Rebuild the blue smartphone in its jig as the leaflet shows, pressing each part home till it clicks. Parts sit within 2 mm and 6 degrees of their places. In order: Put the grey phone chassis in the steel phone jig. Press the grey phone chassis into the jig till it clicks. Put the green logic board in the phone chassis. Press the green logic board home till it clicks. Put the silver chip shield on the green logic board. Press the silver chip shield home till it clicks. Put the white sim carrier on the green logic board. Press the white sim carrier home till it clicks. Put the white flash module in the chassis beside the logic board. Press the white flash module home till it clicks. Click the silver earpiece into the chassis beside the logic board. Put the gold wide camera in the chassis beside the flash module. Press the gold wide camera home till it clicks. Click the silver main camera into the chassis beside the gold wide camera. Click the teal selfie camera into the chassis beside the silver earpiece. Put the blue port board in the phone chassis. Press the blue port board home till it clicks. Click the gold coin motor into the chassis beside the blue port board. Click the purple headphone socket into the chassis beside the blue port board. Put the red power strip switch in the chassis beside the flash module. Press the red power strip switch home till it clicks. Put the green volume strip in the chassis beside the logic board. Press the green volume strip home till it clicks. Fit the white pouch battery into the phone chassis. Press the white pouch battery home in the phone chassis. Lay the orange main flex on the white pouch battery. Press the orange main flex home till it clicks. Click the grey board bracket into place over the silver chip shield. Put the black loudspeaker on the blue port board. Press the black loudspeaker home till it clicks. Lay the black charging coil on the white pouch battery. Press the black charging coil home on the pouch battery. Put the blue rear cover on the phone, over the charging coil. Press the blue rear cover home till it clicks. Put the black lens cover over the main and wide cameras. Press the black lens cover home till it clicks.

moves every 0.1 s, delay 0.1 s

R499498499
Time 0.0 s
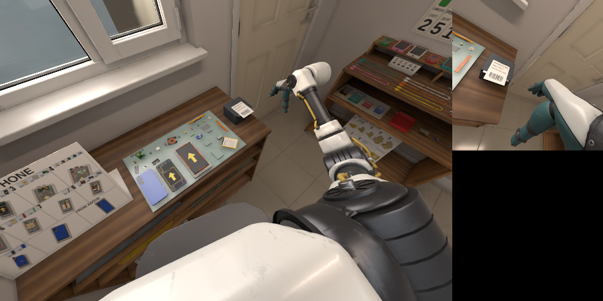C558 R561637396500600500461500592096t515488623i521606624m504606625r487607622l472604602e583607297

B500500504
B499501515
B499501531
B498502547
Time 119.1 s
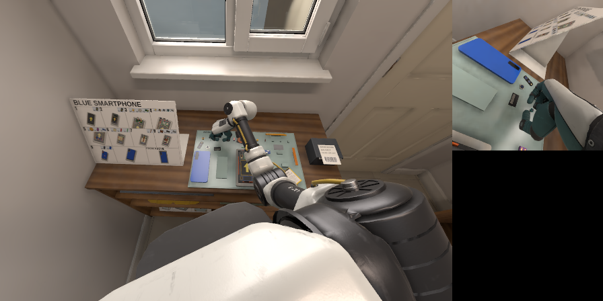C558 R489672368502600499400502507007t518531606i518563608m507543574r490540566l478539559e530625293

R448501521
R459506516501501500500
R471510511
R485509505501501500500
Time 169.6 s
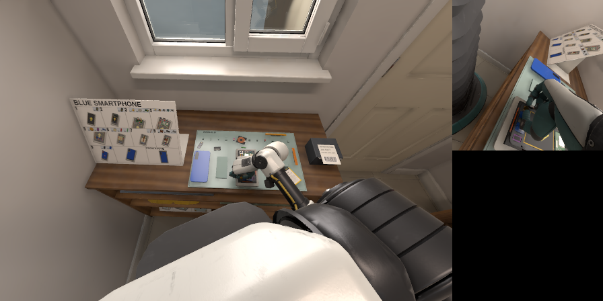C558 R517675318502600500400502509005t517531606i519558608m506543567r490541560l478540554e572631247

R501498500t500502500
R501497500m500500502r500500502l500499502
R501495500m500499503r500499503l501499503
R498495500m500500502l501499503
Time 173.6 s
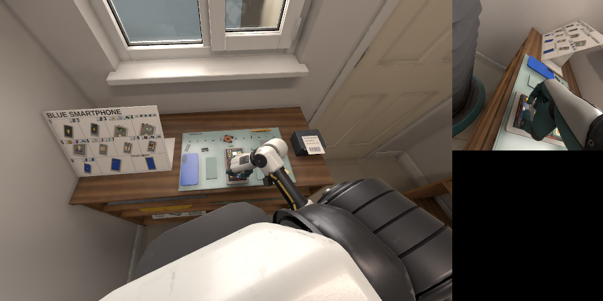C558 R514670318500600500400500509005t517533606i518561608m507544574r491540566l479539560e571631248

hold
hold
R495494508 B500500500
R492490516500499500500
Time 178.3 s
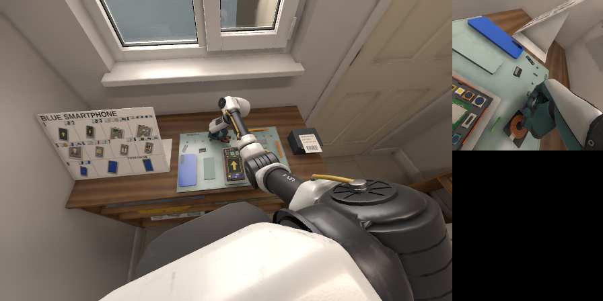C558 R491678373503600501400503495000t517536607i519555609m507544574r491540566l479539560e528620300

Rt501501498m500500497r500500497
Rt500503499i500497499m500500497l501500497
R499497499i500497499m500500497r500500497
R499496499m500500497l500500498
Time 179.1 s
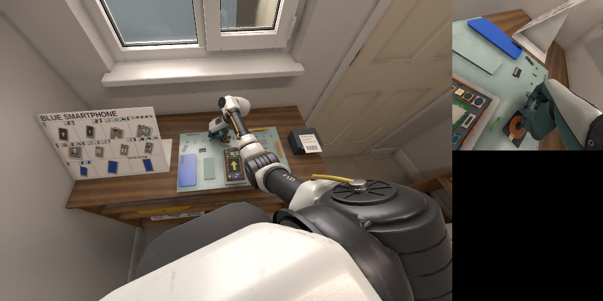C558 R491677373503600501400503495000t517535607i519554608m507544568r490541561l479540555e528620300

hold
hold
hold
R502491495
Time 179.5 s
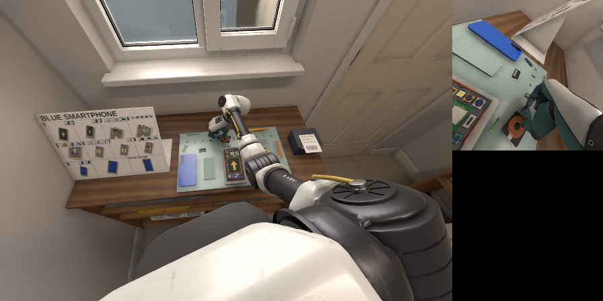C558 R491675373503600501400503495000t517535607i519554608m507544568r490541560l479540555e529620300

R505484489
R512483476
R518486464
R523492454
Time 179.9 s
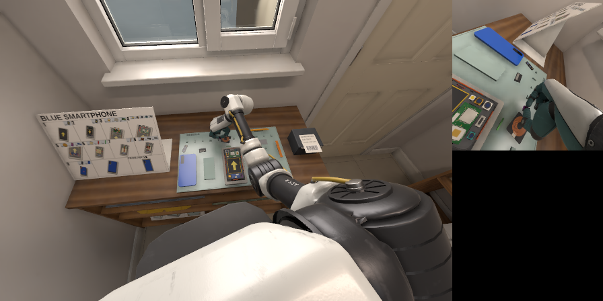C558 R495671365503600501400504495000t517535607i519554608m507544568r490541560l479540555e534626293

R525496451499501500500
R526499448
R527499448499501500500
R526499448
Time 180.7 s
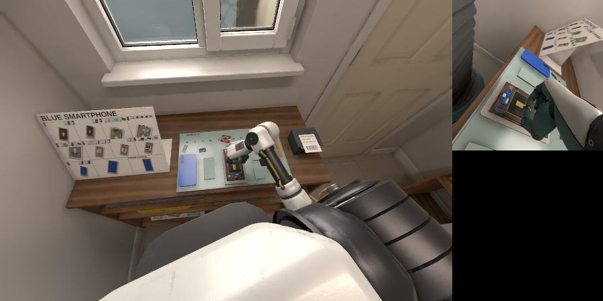C558 R514670329504600500400504497000t517535607i519554608m507544568r490541560l479540555e566633261

R513506472499500501500
R506506485
R502505494
R500502499
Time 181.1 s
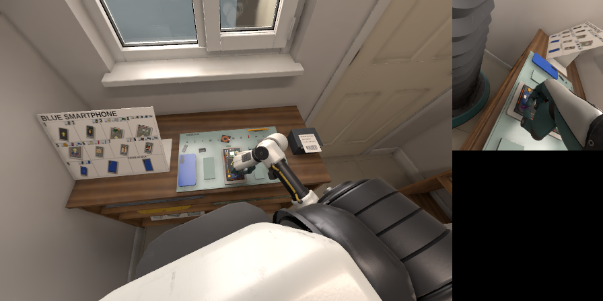C558 R518672322503600500400503497000t517535607i519554608m507544568r490541560l479540555e574630254

hold
hold
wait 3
R498499501
hold
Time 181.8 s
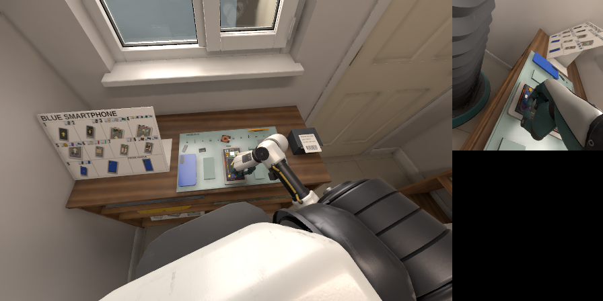C558 R518673321503600500400503497000t517535607i519554608m507544568r490541560l479540555e574630254

R498500501
hold
hold
hold
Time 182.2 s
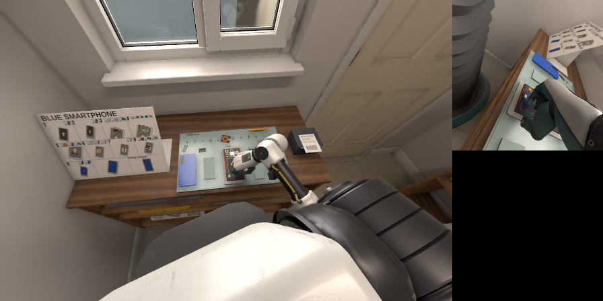C558 R518673322503600500400503497000t517535607i519554608m507544568r490541560l479540555e573630254

R498500499501501500500
R497501498
R497502497
R498502499500501499500
hold
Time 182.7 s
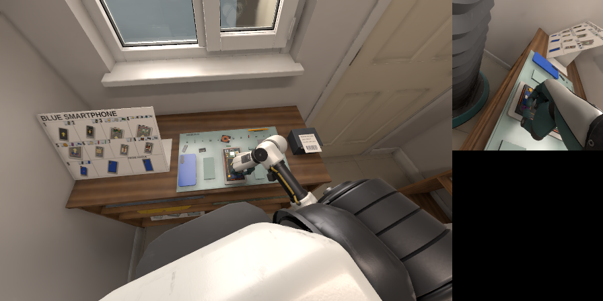C558 R517674321502600500400502498000t517535607i519554608m507544568r490541560l479540555e572631253

R499500500
hold
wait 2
Rt500502499i500498499r500501499
Rt500501500i500499500r500500499
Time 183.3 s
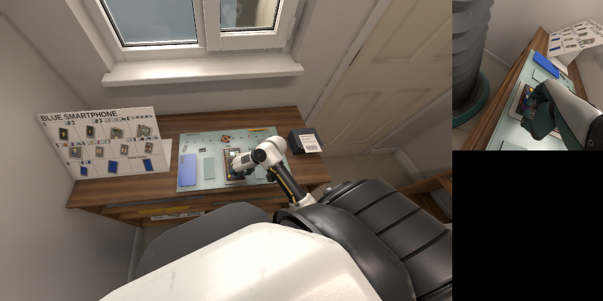C558 R517674321503600500400503499000t517535607i519554608m507544568r490541560l479540555e571631253

Rt500499500i500501500r500499500
Rt500496501i500503500r500500501
Ri500504500
Rt500499500i499505500m500500502r500500502l500500502
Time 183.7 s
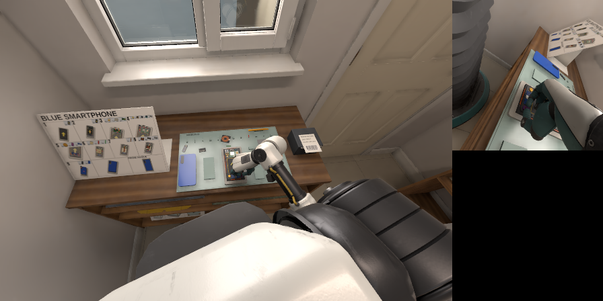C558 R517674321503600500400503499001t517533607i519556608m507544568r490541561l479540555e571631253

Rm500500504l500499502
R500499500t500502499m500500505r500500502l500499503
R501498500m500500502r500500502
R501497500m499500502r500500502
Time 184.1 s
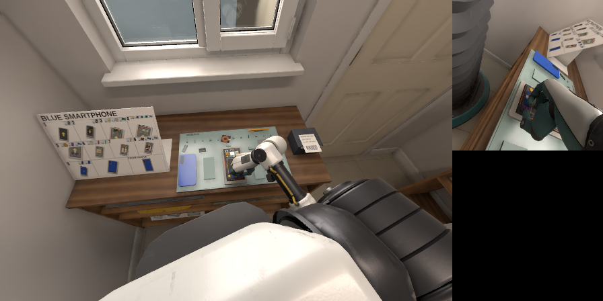C558 R517674321503600500400503499003t517533607i518560608m507543572r490541563l478539557e572631253

R501495500m499500502r500500502l500500502
R504495501500500501500r500500502
R507495502500500502500
R507497502500500502500m500500501l501500500
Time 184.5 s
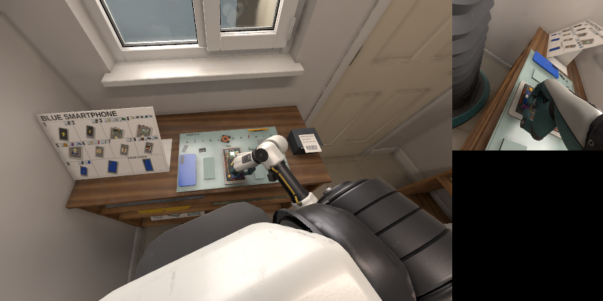C558 R519673321503600500400503499003t517534606i518560608m506543574r490540565l478539560e576629254

R505498502500500502500
hold
hold
hold
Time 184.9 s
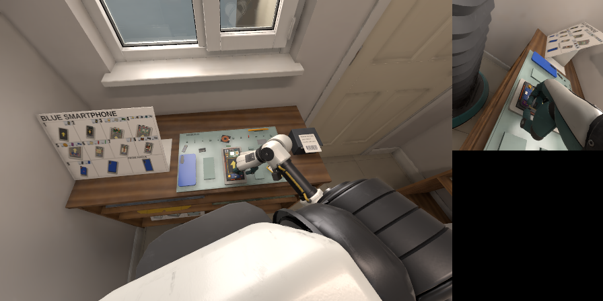C558 R520672322500600500400500499003t517534606i518560608m506543574r490540566l479539559e580627255

R500500498
R500502498
R500502498500498500500
R499501500500496500500
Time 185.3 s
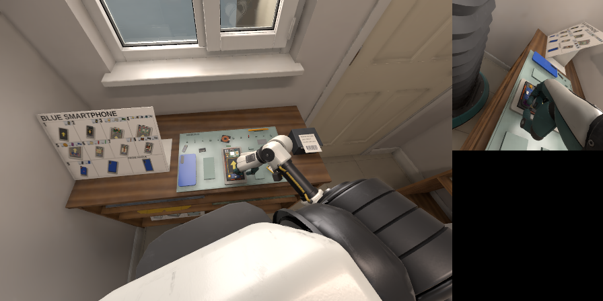C558 R521673321500600500400500498003t517534606i518560608m506543574r490540566l479539559e580627254

R499500501500494500500
R499501501500494500500
R499502500
R499502500
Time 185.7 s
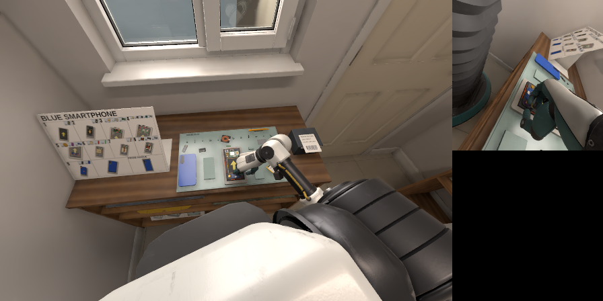C558 R521674322500600500400500491003t517534606i518560608m506543574r490540566l479539559e579627256

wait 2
R500501500
R500500500
R500495504t500502499i500498500m500500499
R501491510t501506497i501495498m500500497r500500497l500500498
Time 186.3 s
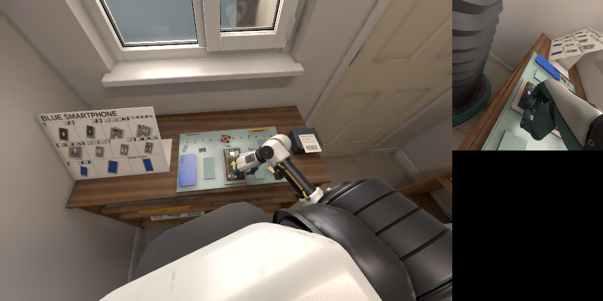C558 R521674322500600500400500491002t517534606i518560607m506543574r490540566l479539559e580627256

R503490526t501509496i501491496
R505493540500501499500t501508496i501492496m500500497r500500497l501500497
R506496552t499496502i499503502m500500502r500500502l500500502
R506498556i499505503r500500502l500500502
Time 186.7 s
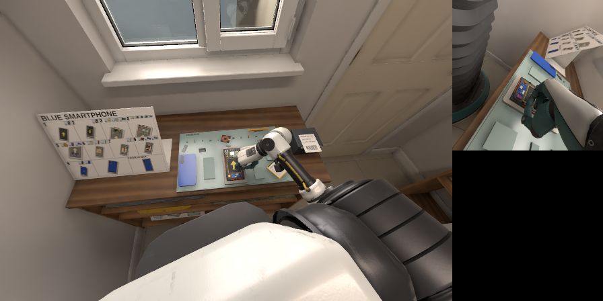C558 R522671332500600500400500492000t518541603i519554605m506543570r490540563l479539557e577626268

R507498557500501500500
R507498557t500498501m500501502r500500502l500500501
R507498557501501499500r500500501
R507499557501501499500
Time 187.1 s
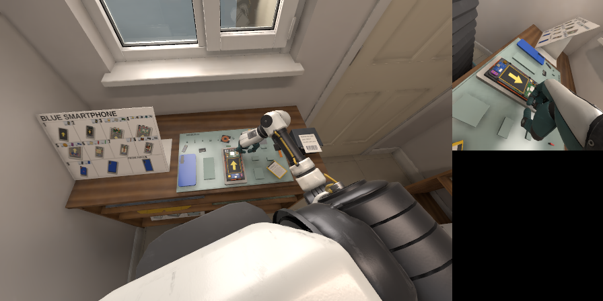C558 R525671354500600499400500493000t517536606i518558608m506543574r490540566l479539559e568624285

R507500555
R506502551500501499500
R505506540
R503510527
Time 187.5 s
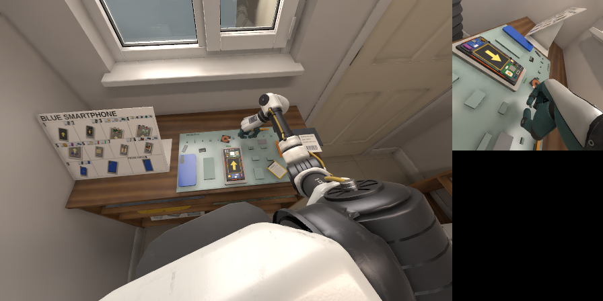C558 R528672374501600499400501494001t517535606i518559608m506544574r490540566l478539560e556617303

R502509513
R501505504
hold
hold
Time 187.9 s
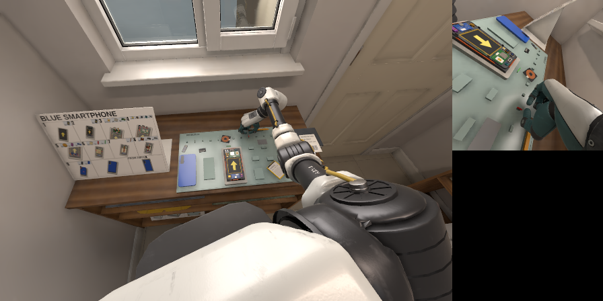C558 R529676380501600499400501494001t517535606i518559608m506544574r490540566l478539560e553614306

hold
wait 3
R500498498
hold
R500498498
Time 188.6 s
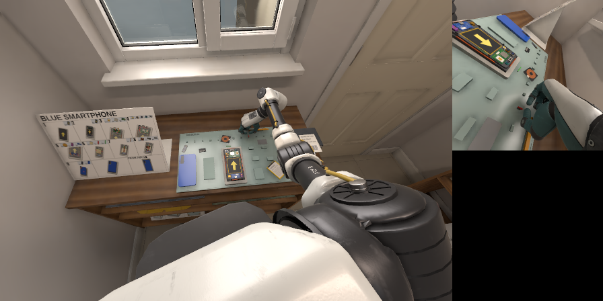C558 R529676379502600500400502494001t517535606i518559608m506544574r490540566l478539560e553614306

hold
hold
R501500495501501500500
R502502492
R503504491
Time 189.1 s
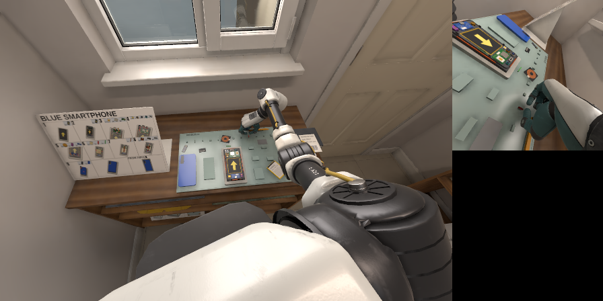C558 R530677378502600500400502495001t517535606i518559608m506544574r490540566l478539560e554616304

R502504495
R501503497
R499501499
hold
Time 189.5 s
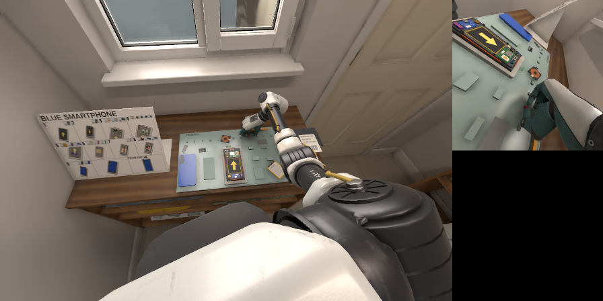C558 R530678377502600500400502495001t517535606i518559608m506544574r490540566l478539560e555616304

hold
hold
R500498498t500504500i500495500
hold
Ri501495500
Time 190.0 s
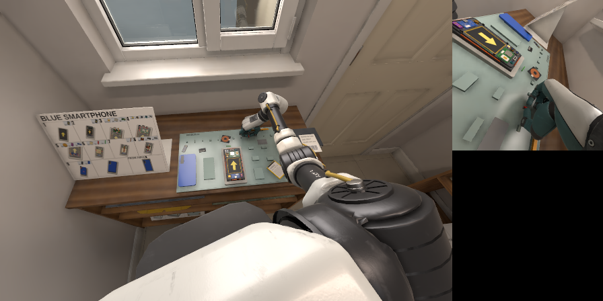C558 R530678377502600500400502495000t517538606i519555608m506544574r490540566l478539560e555616304

Rt500503500i501495499
hold
Rt500498500i500499500
R499497499t500501498i500497498m500500499r500500499l500500499
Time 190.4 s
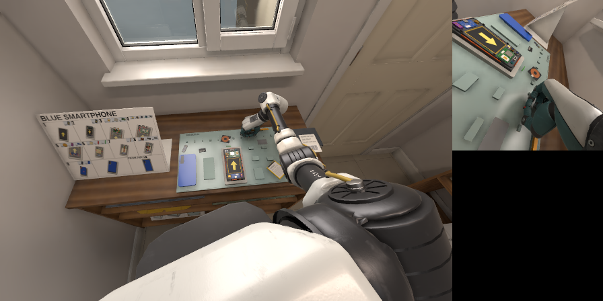C558 R530678377501600500400502495000t517539607i519553608m506544574r490540566l478539560e555616304

R500496499t501502498m500500497r500500497l501500497
R499494499t501503499i501496498
R500491499m500500497r500500497
R499490498m500500497r500500497l500500498
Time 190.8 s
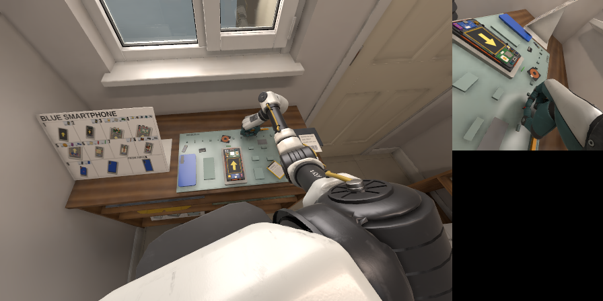C558 R530677377501600500400501495000t518538606i519552608m506544571r490540563l479539557e555616303

R500492498i500497498m500500497l500500498
Rm500500497r500501498l500501498
hold
hold
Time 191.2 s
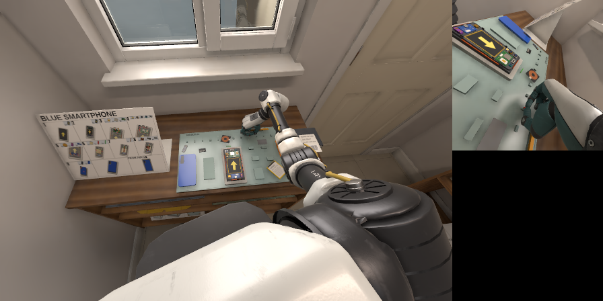C558 R530675377501600500400502495000t517538607i519552608m506544568r490541560l479540555e556617303

R497491495t500504498m500500499r499501499l500501499
R492484490500501500500
R484481478
R475485466
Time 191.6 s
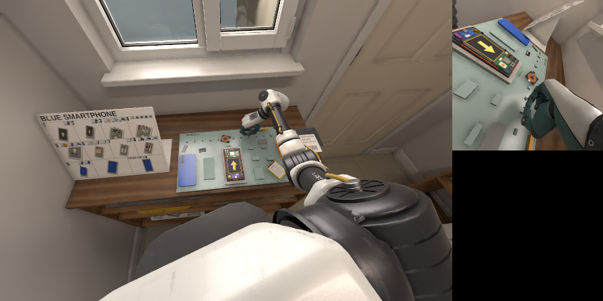C558 R527671374502600501400502496000t517538607i519552608m506544567r490542559l478541554e558619299

R468492456
R465496453
R463498451499501500500
R464499452
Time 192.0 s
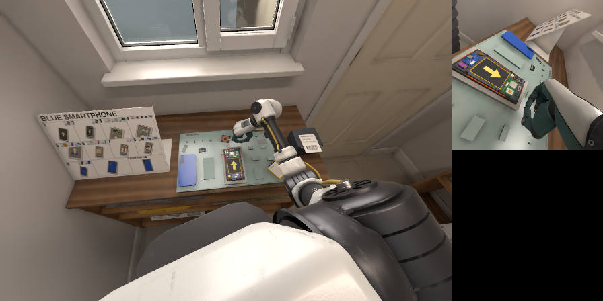C558 R515669357502600501400502496000t517538607i519552608m506544567r490542559l478541554e558628285

R465500453
R468501457
R473503465
R480506473
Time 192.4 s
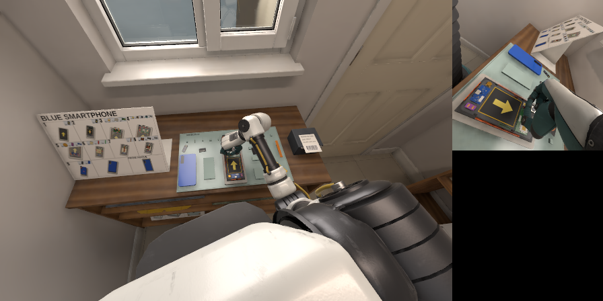C558 R503670341502600500400502497000t517538607i519552608m506544567r490542559l478541554e549635271

R489506485
R495505493
R498501499500501500500
hold
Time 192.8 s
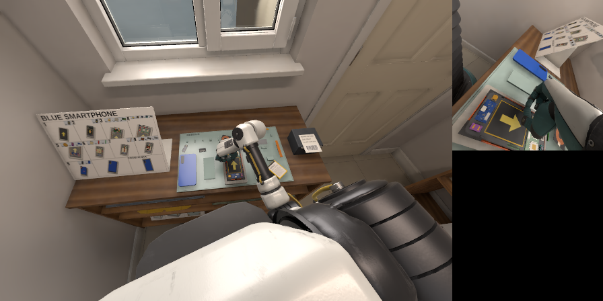C558 R500672337502600500400502497000t517538607i519552608m506544567r490542559l478541554e546636267

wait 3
R499499500
hold
Rt500505497i500498499
hold
